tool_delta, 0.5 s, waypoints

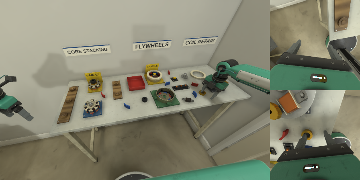R 485 499 484, -1 100 2, 46 2 -89, 62. L -524 411 258, 0 100 0, 98 0 -19, 97. Base. Camera 1323, 0 69 72, 100 0 0

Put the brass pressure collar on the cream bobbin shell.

R500484469498500517500 L500500500500500500500 B500500500
